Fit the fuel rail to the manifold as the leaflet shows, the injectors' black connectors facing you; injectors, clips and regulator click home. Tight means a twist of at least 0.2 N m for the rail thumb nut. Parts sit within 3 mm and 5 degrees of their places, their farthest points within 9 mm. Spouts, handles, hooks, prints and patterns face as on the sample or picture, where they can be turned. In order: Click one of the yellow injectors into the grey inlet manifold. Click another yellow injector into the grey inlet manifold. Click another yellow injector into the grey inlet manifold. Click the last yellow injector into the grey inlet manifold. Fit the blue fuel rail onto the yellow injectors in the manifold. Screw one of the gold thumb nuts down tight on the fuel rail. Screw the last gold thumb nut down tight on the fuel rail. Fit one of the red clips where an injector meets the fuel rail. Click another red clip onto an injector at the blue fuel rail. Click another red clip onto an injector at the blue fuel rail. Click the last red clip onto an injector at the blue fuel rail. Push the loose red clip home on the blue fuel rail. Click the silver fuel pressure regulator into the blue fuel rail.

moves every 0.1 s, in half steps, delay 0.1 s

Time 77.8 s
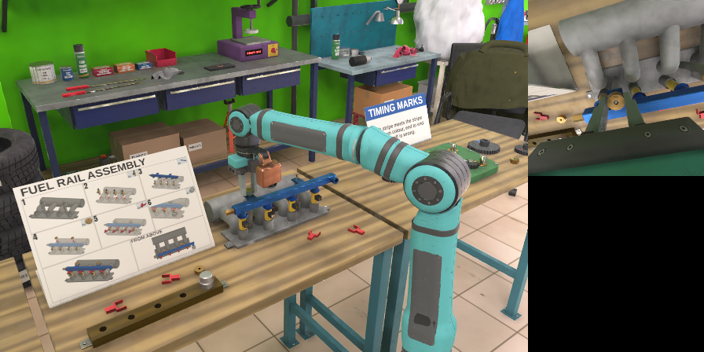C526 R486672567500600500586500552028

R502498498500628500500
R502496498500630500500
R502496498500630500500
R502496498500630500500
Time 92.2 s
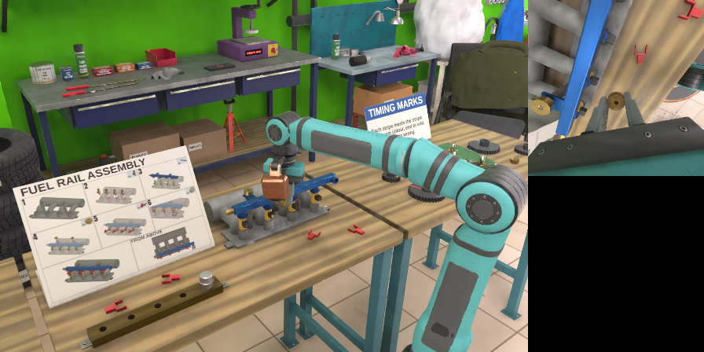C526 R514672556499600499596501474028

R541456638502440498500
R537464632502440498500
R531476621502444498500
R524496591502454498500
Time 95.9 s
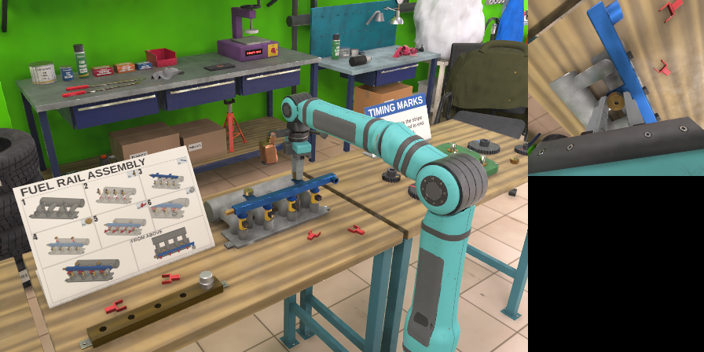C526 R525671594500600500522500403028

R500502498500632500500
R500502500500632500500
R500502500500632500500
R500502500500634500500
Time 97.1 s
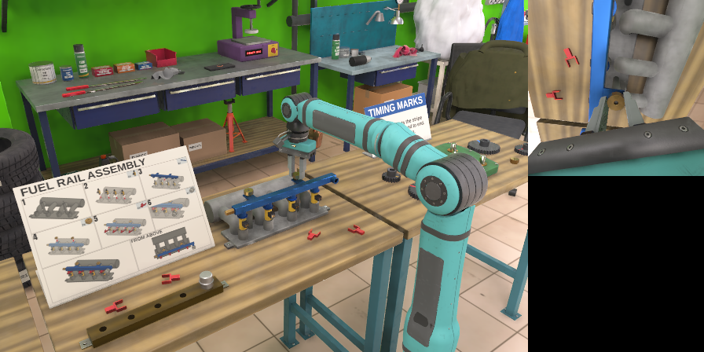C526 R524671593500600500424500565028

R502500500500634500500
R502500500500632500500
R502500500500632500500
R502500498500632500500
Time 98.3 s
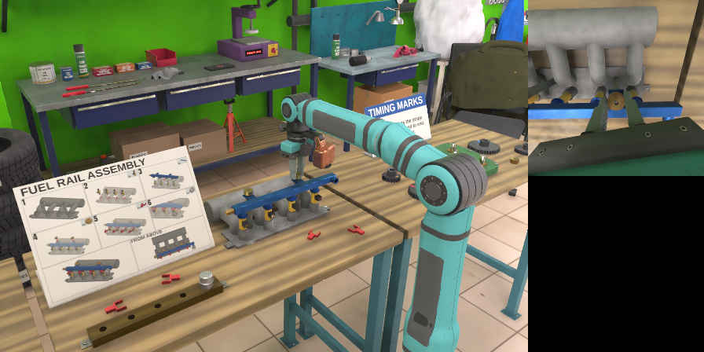C526 R524671594500600500569500572028

R502500498500452500500
R502498498500410500500
R502498498500382500500
R500498498500374500500
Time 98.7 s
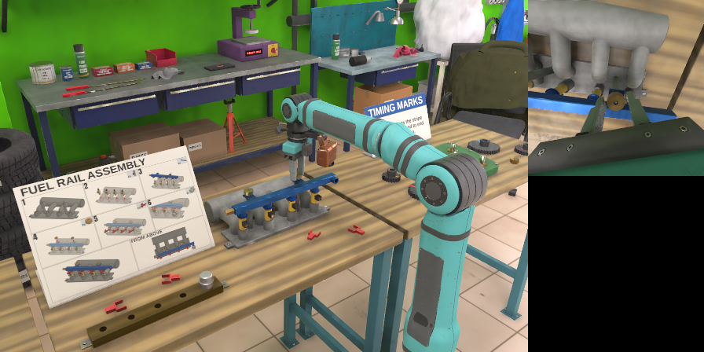C526 R524671594500600500548500588038

R500498498500372500500
R500498498502372500500
R502498498502370500500
R502496498502370500500
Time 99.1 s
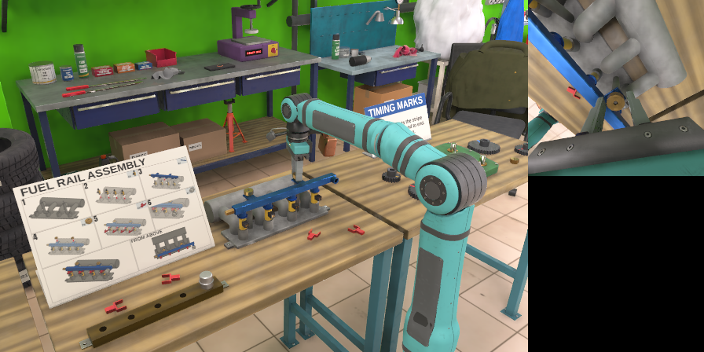C526 R524672594500600499470501595038

R502498498500372500500
R500498498500372500500
R500498498500372500500
R502498498500372502500
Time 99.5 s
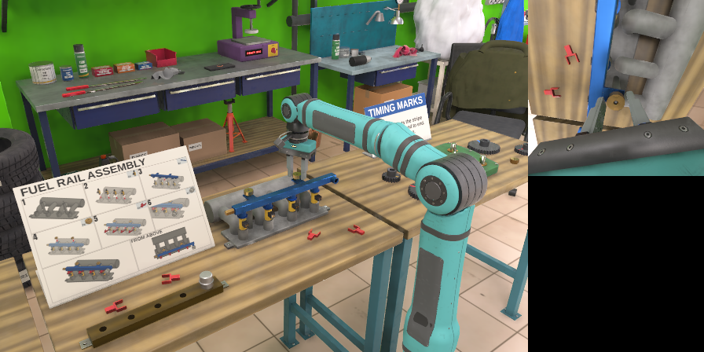C526 R524672594500600500410501544038

R502498498500372502500
R502498498500372502500
R500496498500372500500
R500498498500372500500
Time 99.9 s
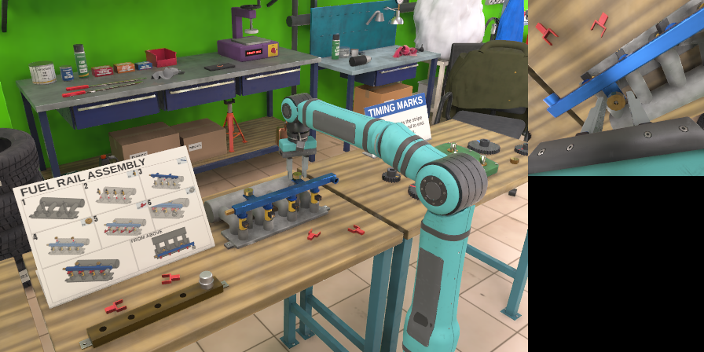C526 R524672594500600500407500464038

R502498498500372500500
R502498498500372502500
R502496498500372502500
R500498498500370500500
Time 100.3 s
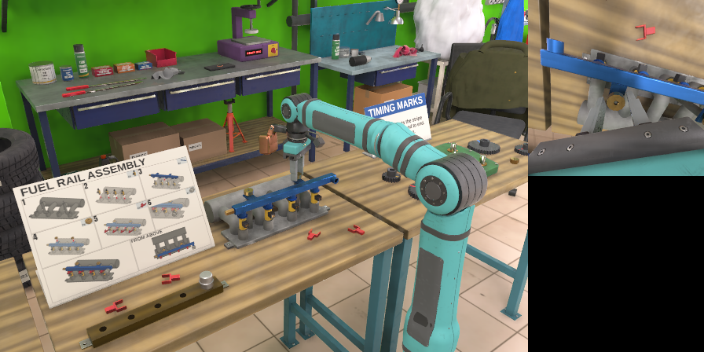C526 R524672593500600500462500408038

R500498500500370500500
R500498500500372500500
R502498498500372500500
R502498498500372500500
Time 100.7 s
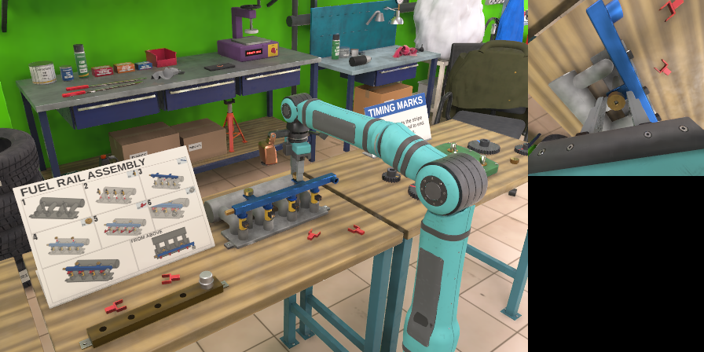C526 R524671594500600500542500409038

R502498498500372500500
R500498498500372500500
R500498498500372500500
R502498498500378500500
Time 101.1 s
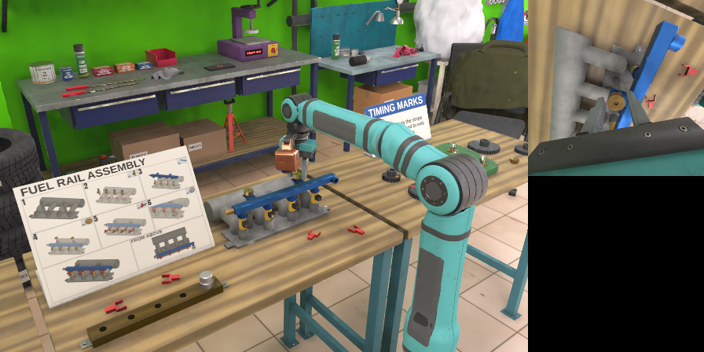C526 R524672594500600500595500468038

R502498498500414500500
R502498498500456498462
R500498498500486498500
R500498498500502500500
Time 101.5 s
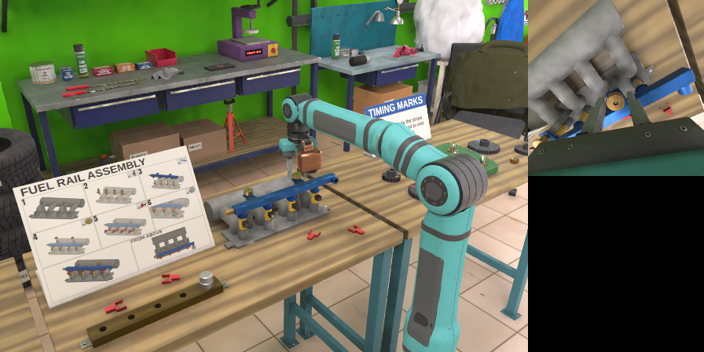C526 R524672594500600500597500525030

R502498498500544500500
R502498498500588500500
R502498498500618500500
R502498498500628500500
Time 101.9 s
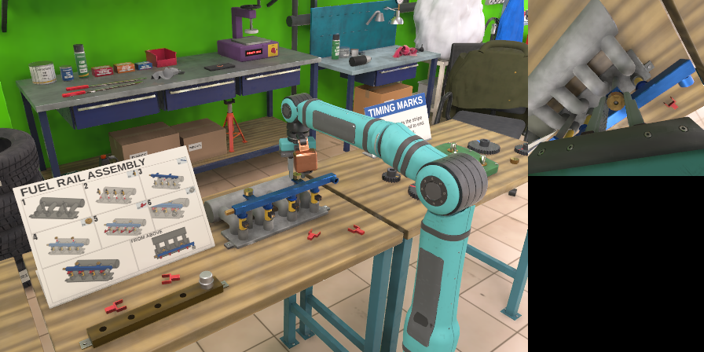C526 R524672593500600500600500503028

R502498498500630500500
R502498498500630500500
R502498498500630500500
R502498498500630500500
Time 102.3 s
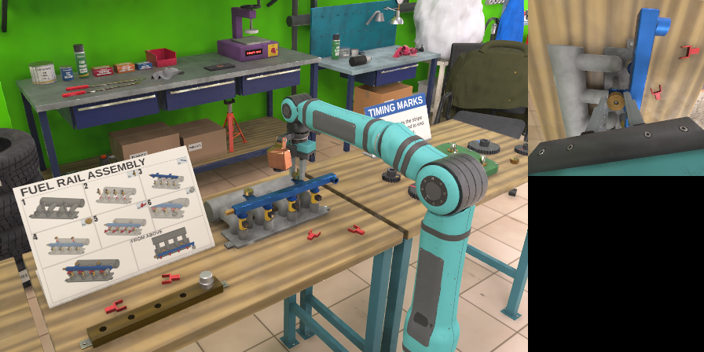C526 R524672593500600500571500429028

R502498498500630500500
R502496498500630500500
R502496498500630500500
R502496498500630500500
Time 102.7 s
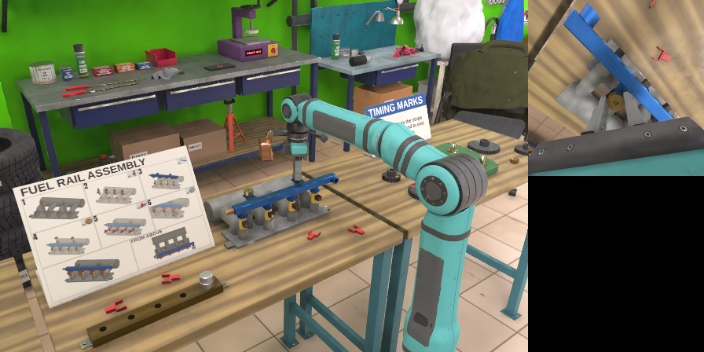C526 R524672593500600500496500400028

R502496498500628500500
R502496498500628500500
R502496498500630500500
R502496498500630500500
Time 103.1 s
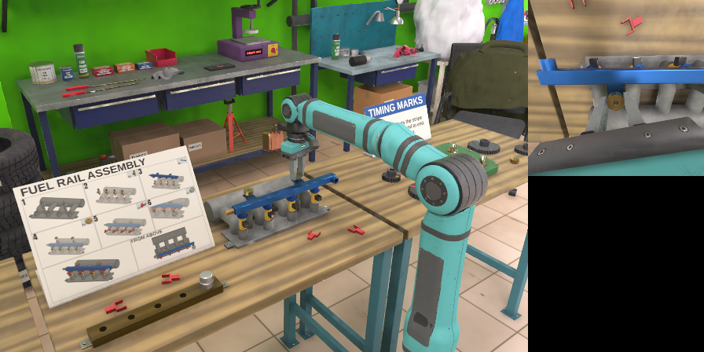C526 R524672594500600500424500435028

R502496498500630500500
R502496498500630500500
R502496498500630500500
R502496498500630500500
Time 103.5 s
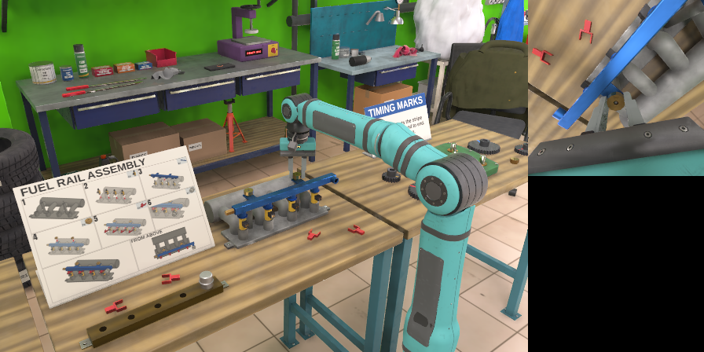C526 R524672593500600500401500512028

R502496498500630500500
R502496498500630500500
R502496498500628500500
R502496498500628500500
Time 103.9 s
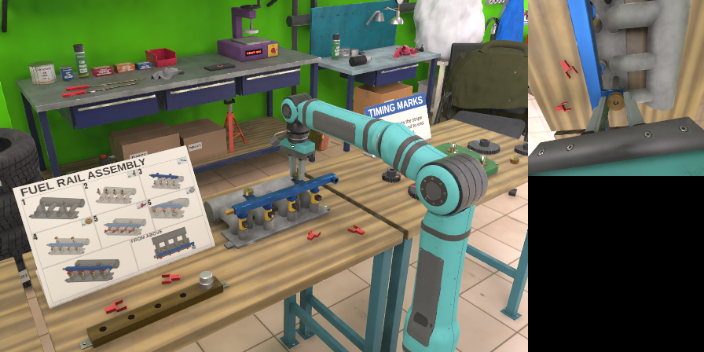C526 R524672593500600500441500581028

R502496498500630500500
R502496498500630500500
R502496498500630500500
R502496498500622500500
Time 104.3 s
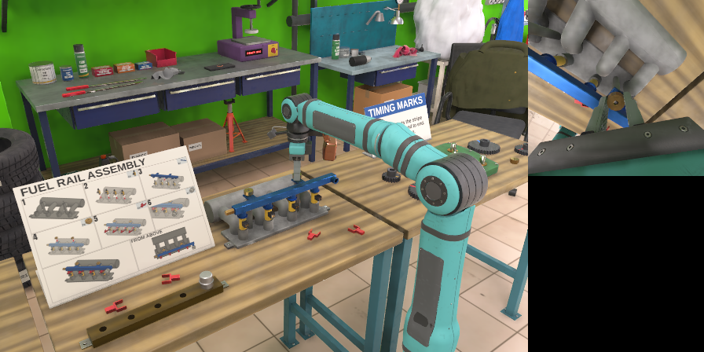C526 R524672593500600500519500598028

R502496498500584500500
R502496498500540500500
hold
hold
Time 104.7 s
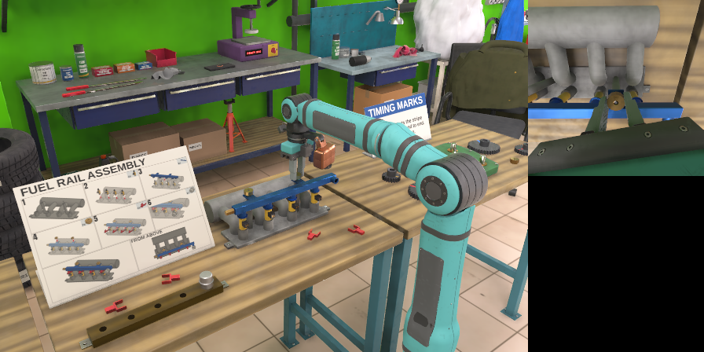C526 R524672593500600500569500572028

hold
R502496498500498500510
R502496498500488500500
R500496498500452500500
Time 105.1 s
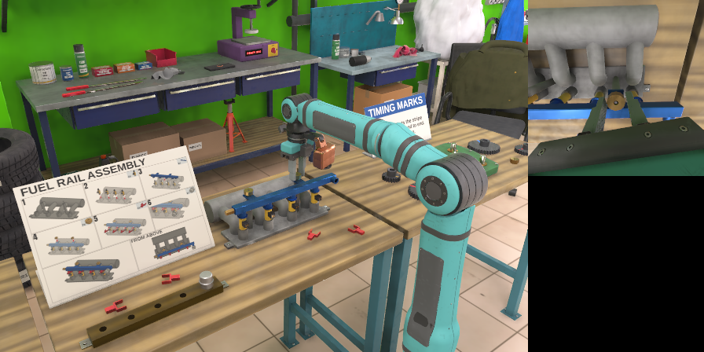C526 R524672593500600500569500572038

R500498500500410500500
R500498500500382500500
R502498498500372500500
R500498498500370500500
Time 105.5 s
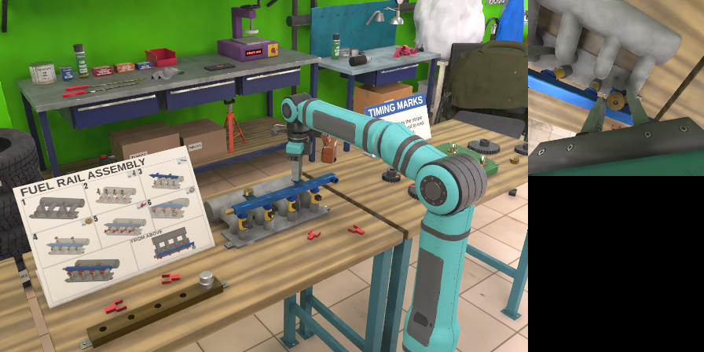C526 R524671594500600500521500598038

R500498498500370500500
R500498498502370500500
R502498498502372502500
R502496498500372502500
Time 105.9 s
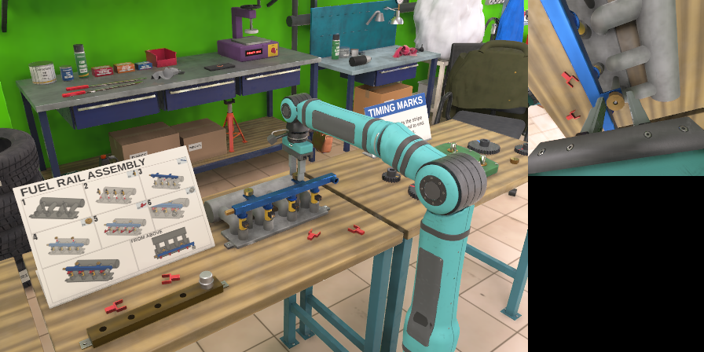C526 R524672594500600500442500581038

R502498498500372500500
R500498498500370500500
R502498498502370500500
R502496498500372502500
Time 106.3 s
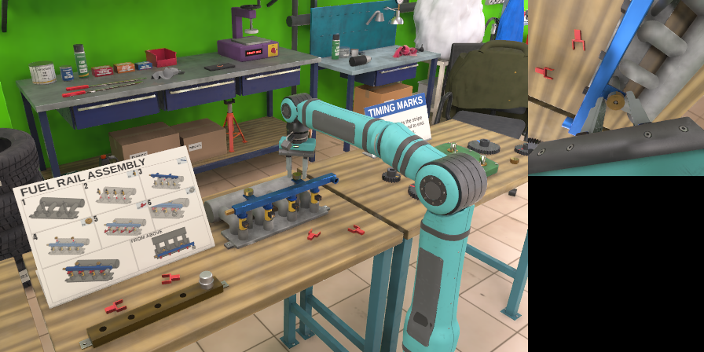C526 R524672594500600499401500513038

R502498498500372502500
R500498498500372500500
R500498498502372500500
R500498498500372500500
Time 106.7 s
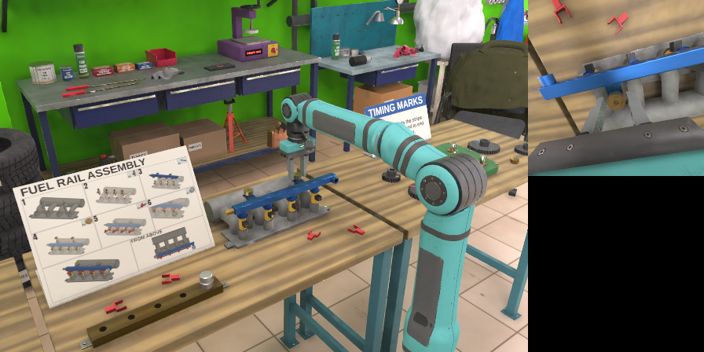C526 R524672594500600500422500437038

R502498498500370500500
R502498500500370500500
R502498498500370502500
R502498498498372500500
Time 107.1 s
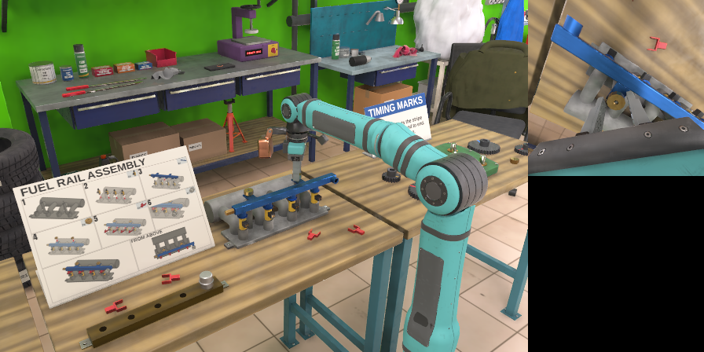C526 R524671594500600500493500400038

R500498498498372500500
R500498500500372500500
R500498498500372500500
R502496498500372500500
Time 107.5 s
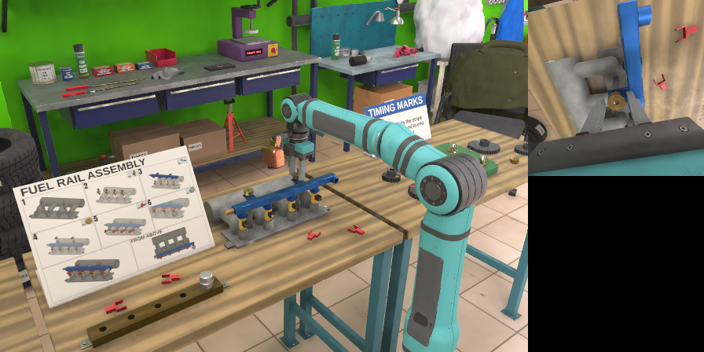C526 R524672594500600500568500427038

R502498498500370500500
R502498498500370500500
R500498498500378500500
R500498498500416500500
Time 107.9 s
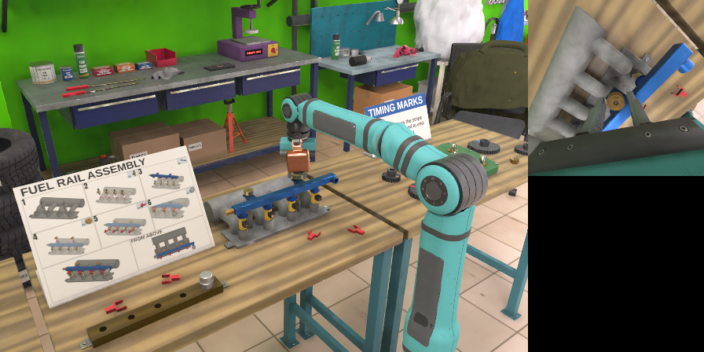C526 R524671594500600500600500500038

R500498498500456500462
R502498498500484500500
R502498498500502500500
R502498498500544500500
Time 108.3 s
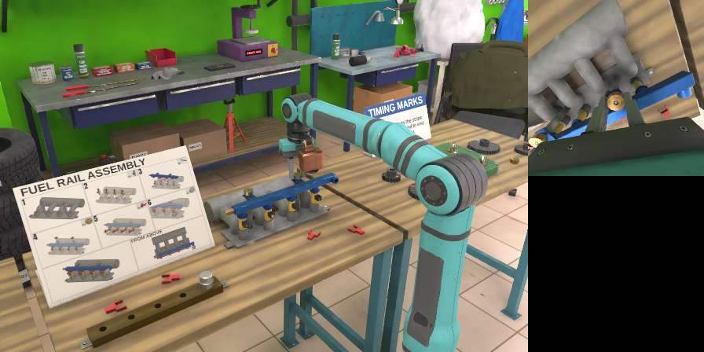C526 R524672594500600500596500529028

R502498498500588500500
R502498498500620500500
R502496498500628500500
R502496498500630500500
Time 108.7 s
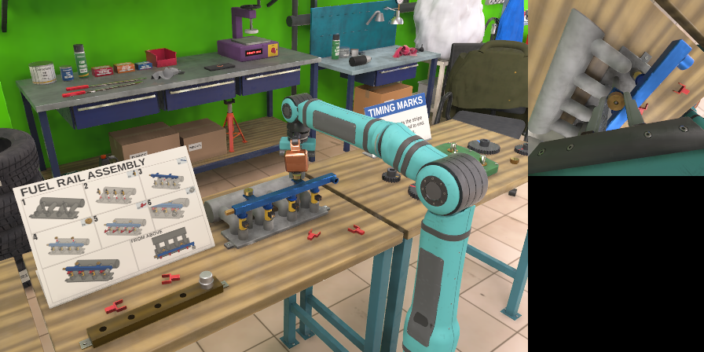C526 R524672594500600500597500475028

R500496498500630500500
R500496498500630500500
R500496498500630500500
R500496498500630500500
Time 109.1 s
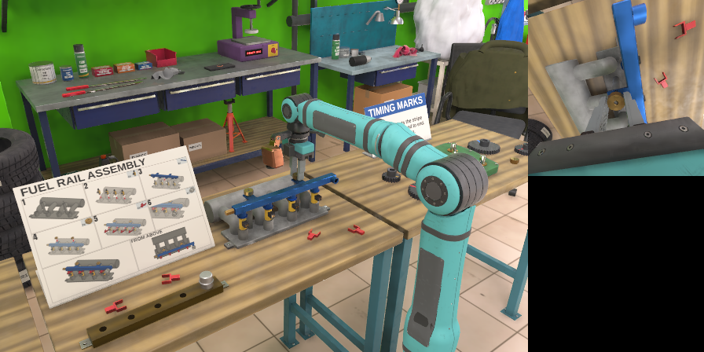C526 R524672594500600500547500412028

R500496498500630500500
R500496498500630500500
R500496498500630500500
R500496500500630500500
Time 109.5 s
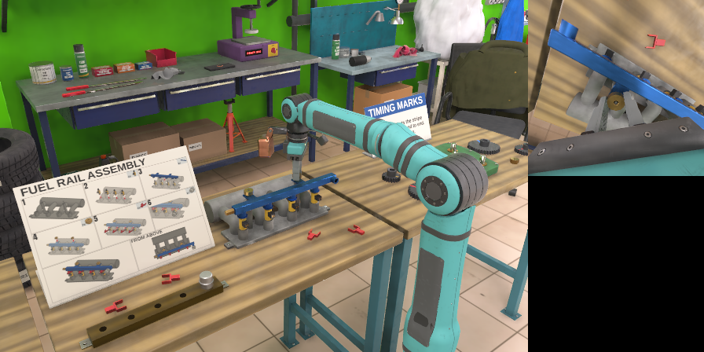C526 R524672593500600500467500406028

R500496500500630500500
R500496500500630500500
R500496500500630500500
R500496500500630500500
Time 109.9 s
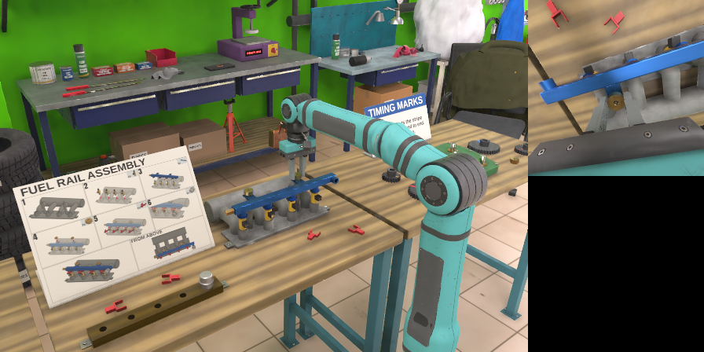C526 R524672593500600500408500460028

R500496500500630500500
R502496500500630500500
R502496500500630500500
R502496500500630500500
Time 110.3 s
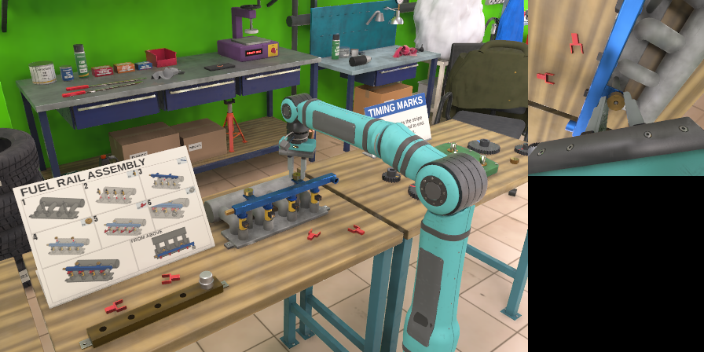C526 R524672593500600499408500540028

R502496500500630500500
R502496500500630500500
R502496500500630500500
R502496500500630500500
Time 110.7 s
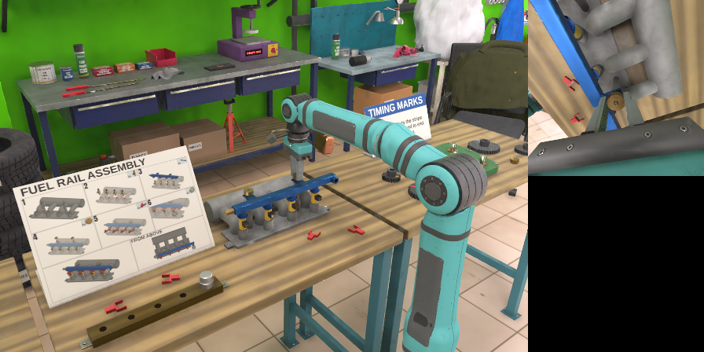C526 R524672593500600500467500595028

R502496498500630500500
R502496498500630500500
R502496498500624500500
R502496498500584500500
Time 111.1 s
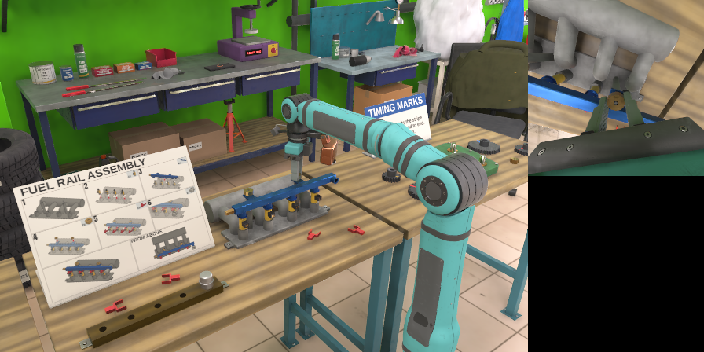C526 R524672594500600500547500588028

R502496498500540500500
hold
R502496498500502500500
hold
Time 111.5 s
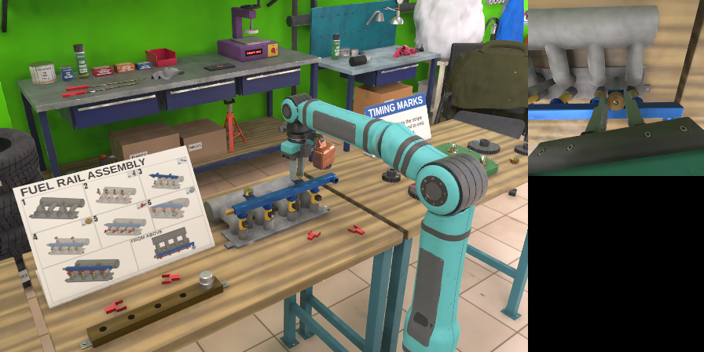C526 R524672594500600500570500572028

hold
R502496498500498500510
R502496498500490500500
R502496498500454500500
R500498500500414500500
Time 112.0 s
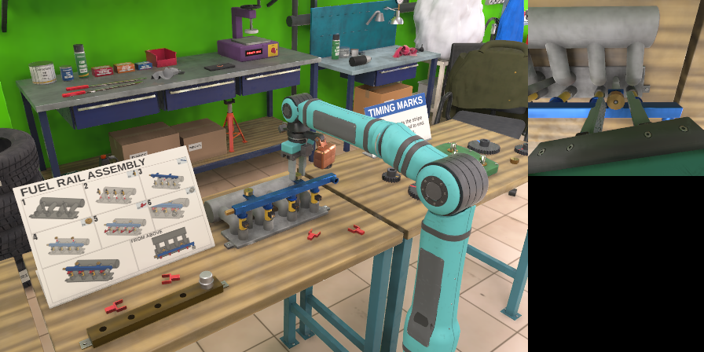C526 R524671593500600500566500575038

R500498500500386500500
R500498498500378500500
R502498498500378500500
R502498498502378500500
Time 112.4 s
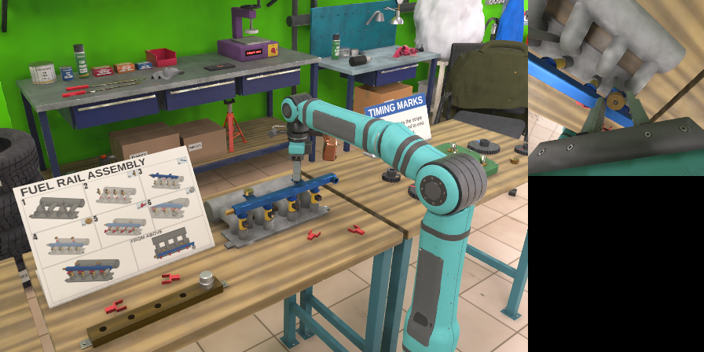C526 R524672594500600499503501600038

R502498498502378500500
R500498498502378500500
R500498498500378500500
R500498498500378500500
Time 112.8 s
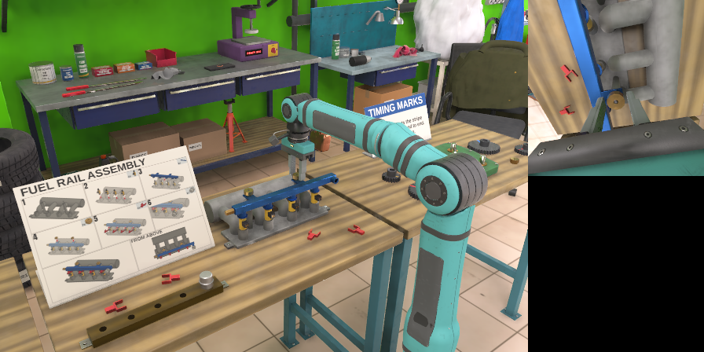C526 R524672594500600500432500574038

R502496498500378500500
R502496498500378502500
R502498498500378502500
R500498498500378502500
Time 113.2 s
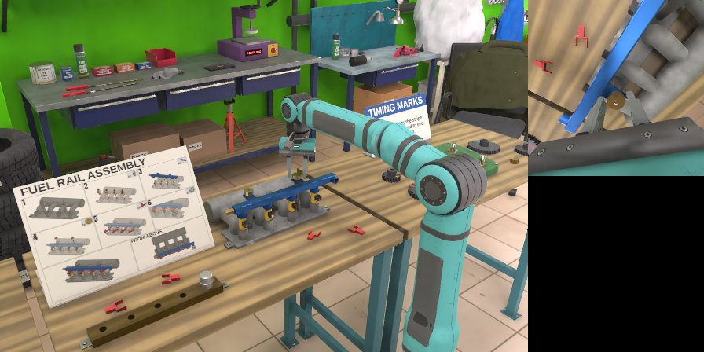C526 R524671594500600499400500505038

R500498498502378500500
R500498498502384500500
R502498498500420500500
R502498498500458500462
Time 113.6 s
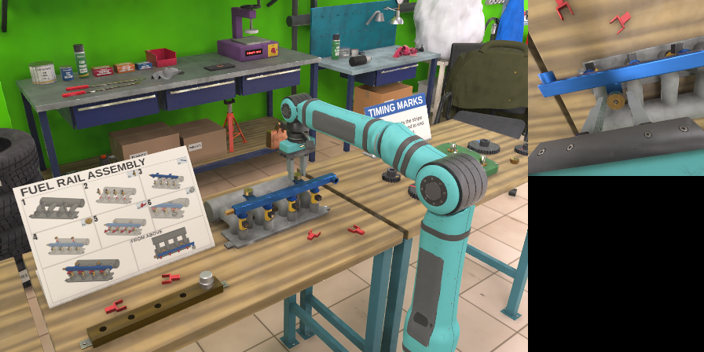C526 R524672594500600500423500436038

R502498498500486500500
R500498498500502502500
R502498498500542500500
R502498498500584500500
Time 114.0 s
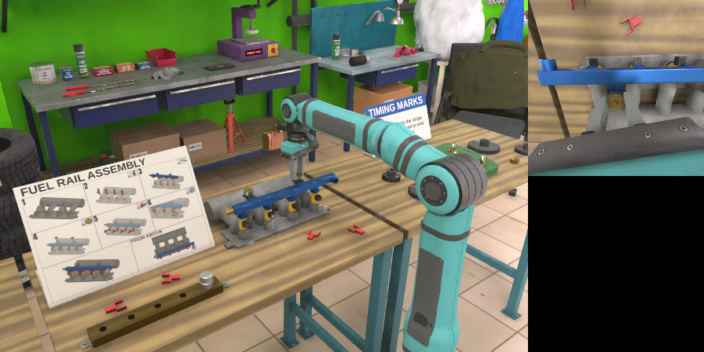C526 R524672594500600500429500429028

R502498498500614500500
R502498498500624500500
R502498498500626500500
R502498498500626500500
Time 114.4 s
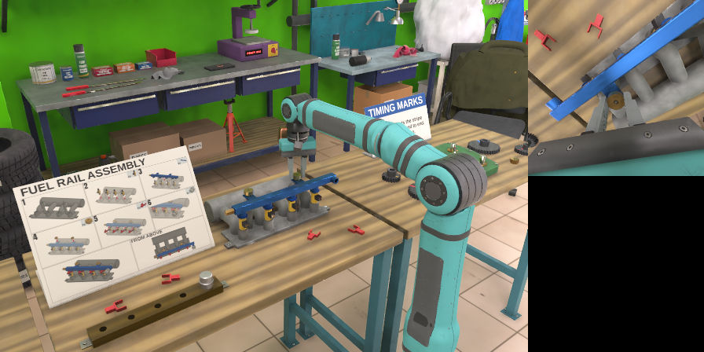C526 R524672594500600500400500491028

R502496498500626500500
R500496498500624500500
R500496498500624500500
R500496498500618500500
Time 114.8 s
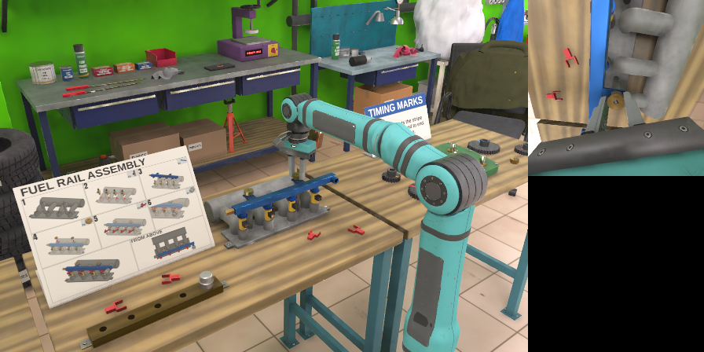C526 R524672594500600500424500565028

R500496498500582500500
R500496498500542500500
hold
hold
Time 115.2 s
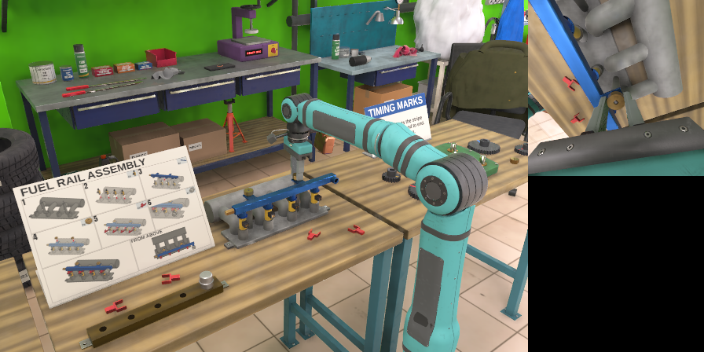C526 R524672593500600500459500591028

hold
hold
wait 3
R502494498500502500519
hold
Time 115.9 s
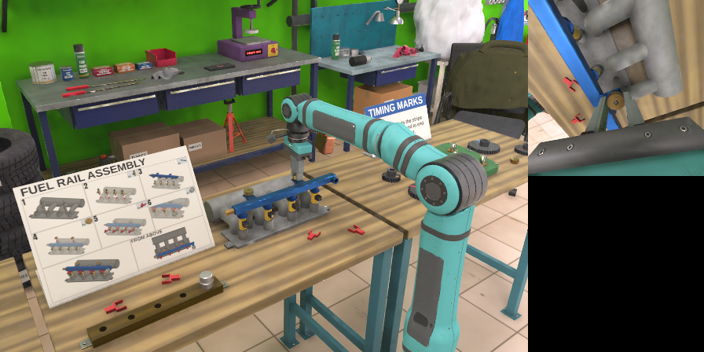C526 R524672593500600500460500592030

hold
hold
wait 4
R502500498
hold
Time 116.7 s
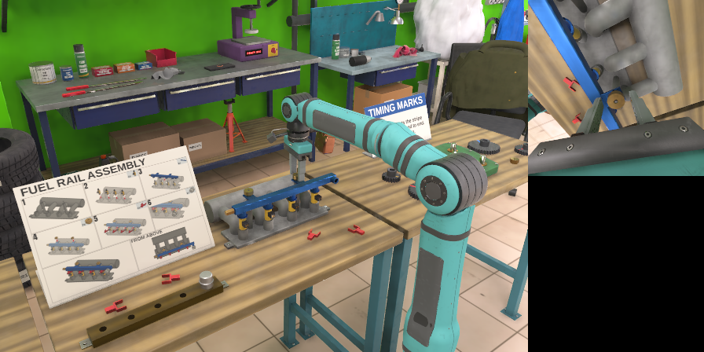C526 R524671593500600500461500592047

hold
hold
R502480494500488500500
R506462488500474500500
R517454473502454500500
